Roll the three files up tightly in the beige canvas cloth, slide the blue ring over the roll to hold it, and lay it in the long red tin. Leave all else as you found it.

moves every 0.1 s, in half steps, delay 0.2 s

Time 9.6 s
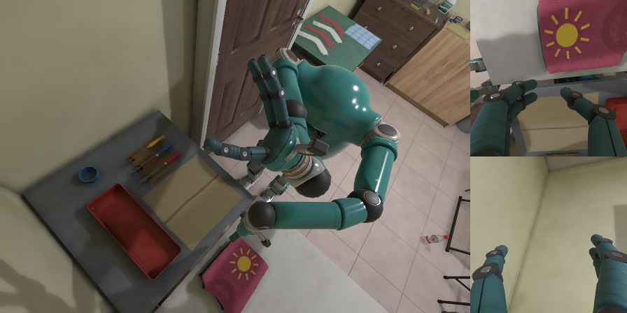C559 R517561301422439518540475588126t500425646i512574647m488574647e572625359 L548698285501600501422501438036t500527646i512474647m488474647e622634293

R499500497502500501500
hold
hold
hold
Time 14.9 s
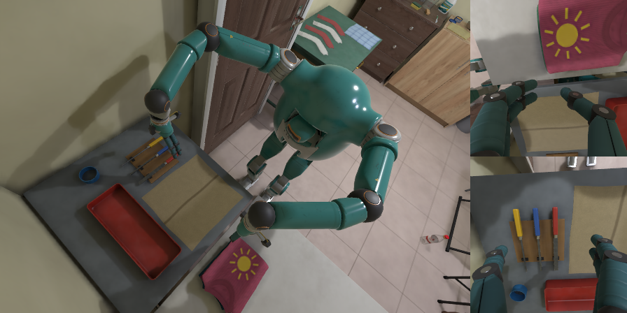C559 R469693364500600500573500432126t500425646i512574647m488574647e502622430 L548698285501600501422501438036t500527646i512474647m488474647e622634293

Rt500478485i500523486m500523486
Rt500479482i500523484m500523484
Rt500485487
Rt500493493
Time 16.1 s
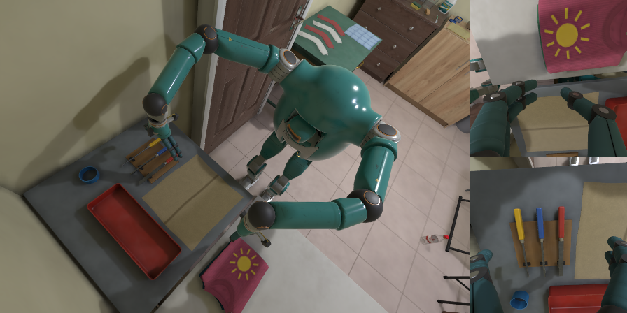C559 R466703367500600500573500432126t500411636i512589637m488589637e501626430 L549698285501600501422501438036t500527646i512474647m488474647e622634293

R489542510t500503502i500495503m500495503
R492536505t500505503i500496502m500496502
R497532501t500500501i500498501m500498501
R500532500t500505502i500495502m500495502
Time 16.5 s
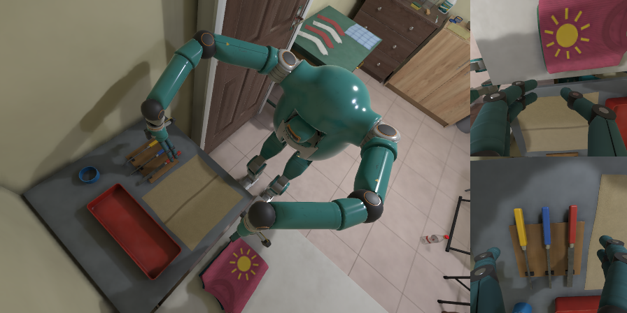C559 R463712369500600500573500432126t500417641i512582641m488582641e500630430 L548698284501600501422501438036t500527646i512474647m488474647e622634293

R500534500t500514505i500488505m500488505
R500532500t500503501i500501500m500501500
R501522503t500514506i500489505m500489505
R500510500t500496500i500498502m500498502
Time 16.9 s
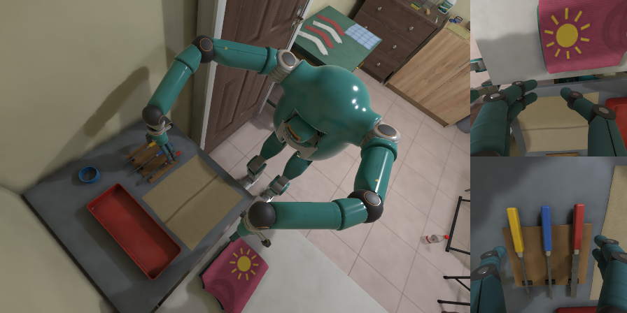C559 R463719369500600500573500432126t500426645i512575645m488575645e500634428 L549698284501600501422501438036t500527646i512474647m488474647e622634293

R500506500t500498500
Rt500501500i500495502m500495502
R500506500t500500499i500501500m500501500
R500506500i500501500m500501500e502496494
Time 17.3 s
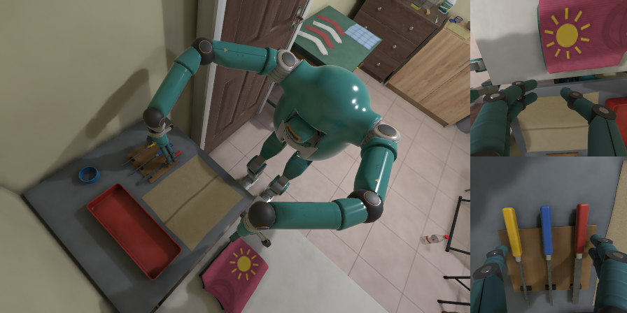C559 R463721369500600500573500432126t500426646i512572647m488572647e500635428 L549698284501600501422501438036t500527646i512474647m488474647e622634293

R502506501t500498499
R500506500t500499500
hold
R500504500
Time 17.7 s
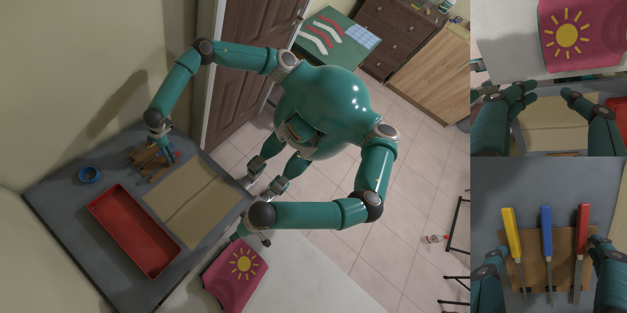C559 R463722369500600500573500432126t500426645i512573647m488573647e500635428 L549698284501600501422501438036t500527646i512474647m488474647e622634293

hold
hold
hold
R500504500
R500506500
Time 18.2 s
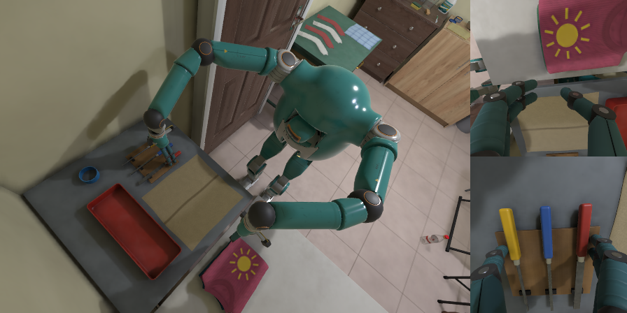C559 R463723369500600500573500432126t500426645i512573647m488573647e500635427 L549698285501600501422501438036t500527646i512474647m488474647e622634293

hold
hold
R500500500t500505500i500497499m500497499
R500496500t500512500i500489499m500489499
Rt500512500i500489500m500489500
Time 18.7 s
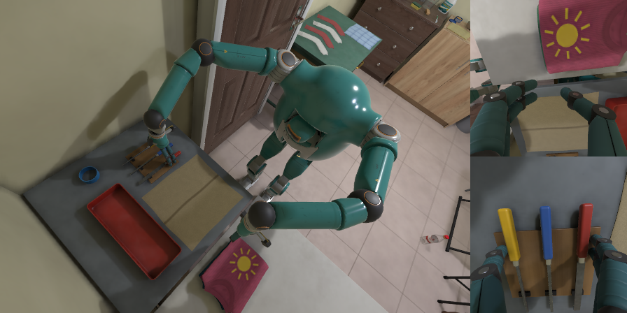C559 R463723369500600500573500432126t500426645i512573647m488573647e500636427 L549698285501600501422501438036t500527646i512474647m488474647e622634293

Rt500510500i500488500m500488500
Rt500507500i500488500m500488500
Rt500506500i500488500m500488500
Rt500505500i500488500m500488500
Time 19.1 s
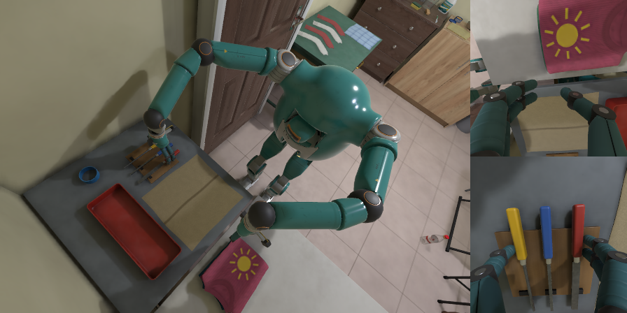C559 R463723369500600500573500432099t500441646i512557647m488557647e500635427 L549698284501600501422501438036t500527646i512474647m488474647e622634293

Rt500506500i500488500m500488500
Rt500507500i500488500m500488500
Rt500509500i500488500m500488500
Rt500509500i500488500m500488500
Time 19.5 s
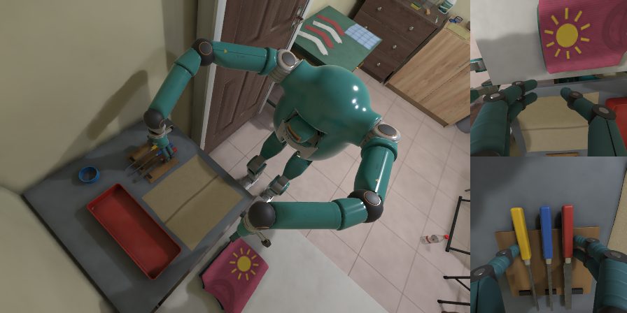C559 R463723369500600500573500432078t500447646i512542647m488543647e500635427 L549698284501600501422501438036t500527646i512474647m488474647e622634293

Rt500509500i500488500m500488500
Rt500509500i500488500m500488500
Rt500510500i500489500m500488500
Rt500512500i500494500m500495500
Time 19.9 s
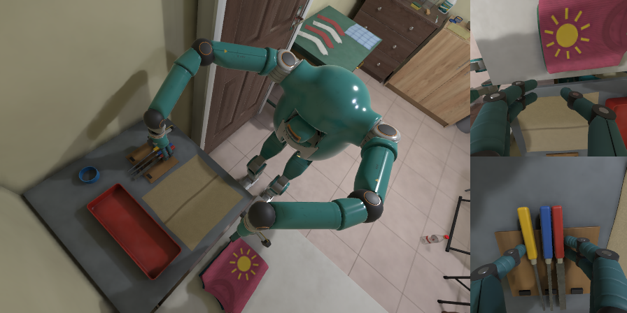C559 R463723369500600500573500432053t500458646i512528647m488529647e500635427 L549698284501600501422501438036t500527646i512474647m488474647e622634293

Rt500512500i500495500m500495500
Rt500504499i500496499m500495499
Rt500513497i500487496m500486496
Rt500523492i500479492m500479492
Rt500526491i500478492m500478492
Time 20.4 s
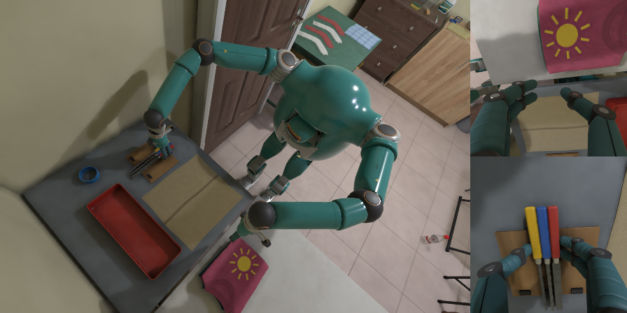C559 R463723369500600500573500432040t500466646i512522647m488523647e500635427 L549698284501600501422501438036t500527646i512474647m488474647e622634293

Rt500528491i500477492m500477492
hold
hold
hold
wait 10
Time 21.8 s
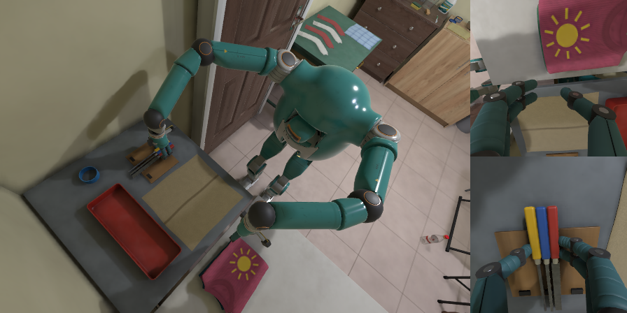C559 R463723369500600500573500432039t500466645i512521647m488522646e500635427 L549698284501600501422501438036t500527646i512474647m488474647e622634293

hold
hold
hold
hold
hold
hold
hold
hold
hold
hold
hold
hold
hold
hold
hold
hold
hold
hold
hold
Ri500477491
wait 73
R500478500
R498458499
R499446497
R503448495500496500500
R510458485500486500500
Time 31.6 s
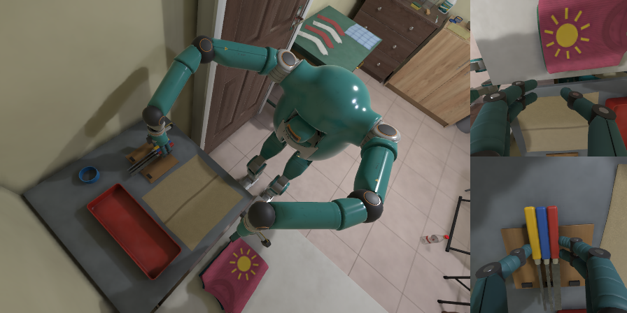C559 R463716369500600500573500432039t500466645i512521647m488522647e500632429 L548698284501600501422501438036t500527646i512474647m488474647e622634293

R517472473500476500500
R523488465500468500500
R523496460500464500500e506496473
R525500461500464500500e505498470
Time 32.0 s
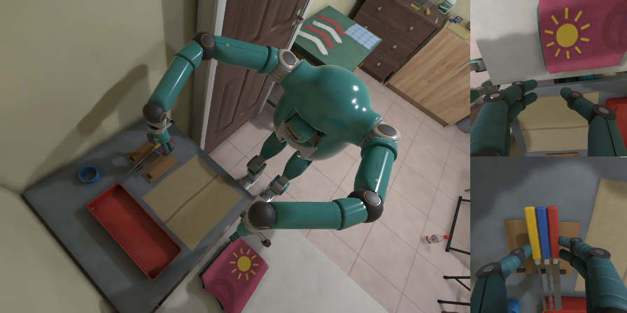C559 R466709365500600500581500442039t500466645i512521647m488522647e501630428 L548698284501600501422501438036t500527646i512474647m488474647e622634293

R525498461500464500500e506500473
R526500462500464500500e504504474
R525500461498464499500e506502473
R525500461498464499500e506504473
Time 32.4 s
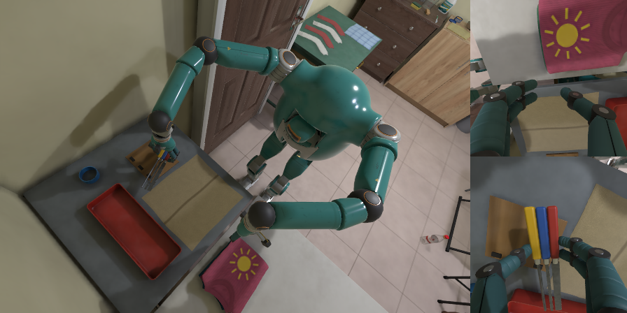C559 R472709356499600500595501470039t500466645i512521647m488522647e502630421 L548698285501600501422501438036t500527646i512474647m488474647e622634293

R525498461500464500500
R525500461500464500500
R525498461500466500500
R525500461500466500500
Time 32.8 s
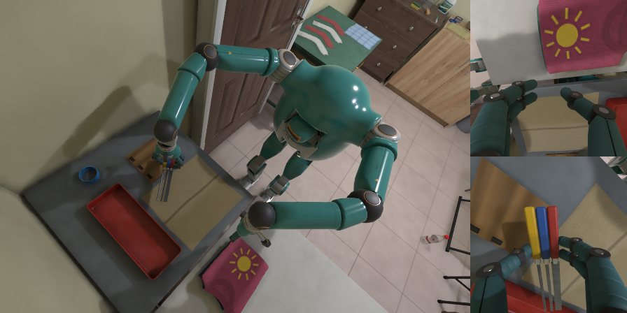C559 R477709347500600500600500497039t500466645i512521647m488522647e504631414 L549698284501600501422501438036t500527646i512474647m488474647e622634293

R525500461500464500500
R525500461500464500500
R525498461498464499500
R525498461498464499500e514502466
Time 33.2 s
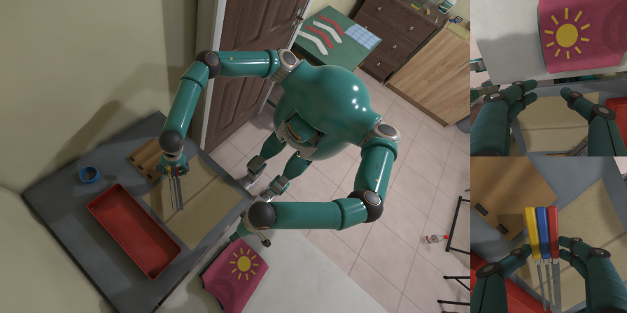C559 R483709338500600500597500524039t500466645i512521647m488522647e506633407 L548698284501600501422501438036t500527646i512474647m488474647e622634293

R525498461500464500500
R526498460499464502500
R525502461500464500500
R524504463500466500500
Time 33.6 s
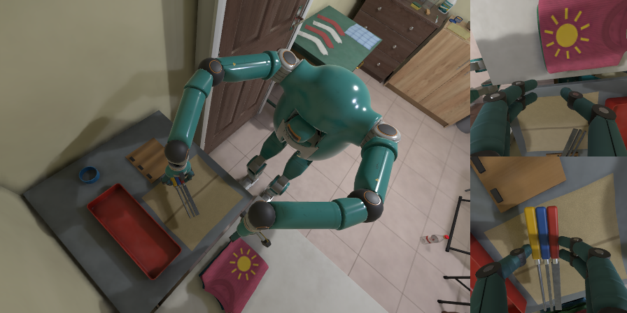C559 R489709330500600500587500550039t500466645i512521647m488522647e509634400 L549698284501600501422501438036t500527646i512474647m488474647e622634293

R523510465500468500500
R516526475498476499500
R510540485498486499500
R504544493
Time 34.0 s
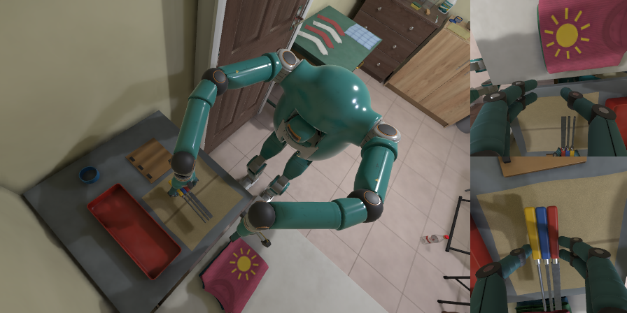C559 R493712323500600500573500569039t500466645i512521647m488522647e513639393 L549698284501600501422501438036t500527646i512474647m488474647e622634293

R501540498499498502500e504516490
R499530502t500527492
R500520500
R500516500 L500498500
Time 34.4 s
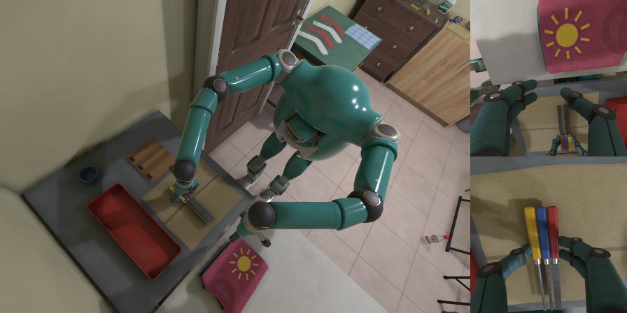C559 R494721322500600500571500571039t500466645i512521647m488522647e514643391 L548698284501600501422501438036t500527646i512474647m488474647e622634293

R500514500t500521494i500482493m500483494
R500508500t500507499i500494499m500494499
Rt500499500i500501500m500501500
Rt500498500i500502500m500502500
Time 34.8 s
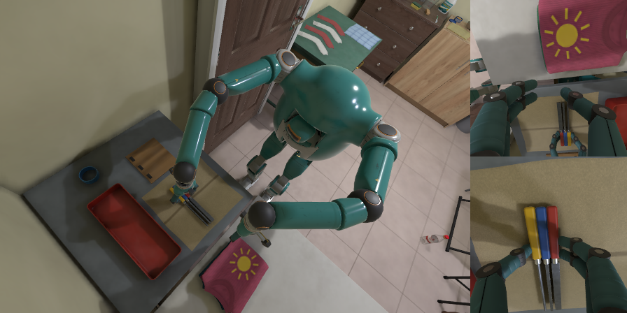C559 R494724322500600500571500571040t500465645i512522647m488522647e514645391 L548698284501600501422501438036t500527646i512474647m488474647e622634293

Rt500498500i500503500m500503500
Rt500497500i500504500m500504500
Rt500492500i500514500m500513500
Rt500494500i500512500
Rt500499500
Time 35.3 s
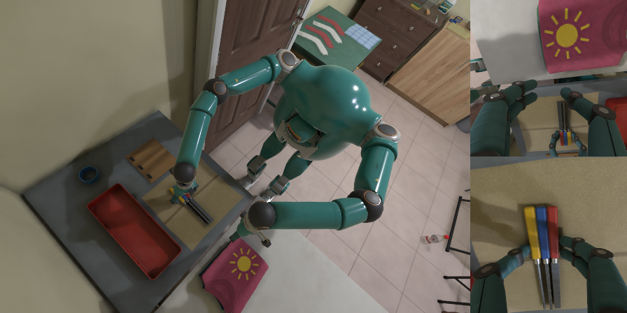C559 R494724322500600500571500571048t500461646i512526647m488527647e514645391 L548698284501600501422501438036t500527646i512474647m488474647e622634293

Rt500504500
Rt500505500m500501500
hold
hold
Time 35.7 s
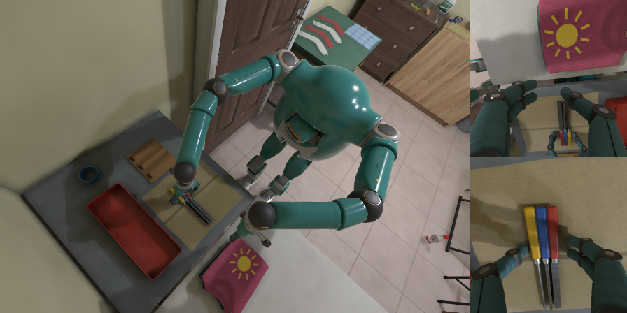C559 R494724322500600500571500571059t500460646i512536647m488537647e514645391 L549698284501600501422501438036t500527646i512474647m488474647e622634293

hold
R500478500
R503456502t500504500i500496500m500496500
R509450515500504500500t500511500i500489500m500489500
R518458535501506498500t500507499i500494499m500494499 L499502502
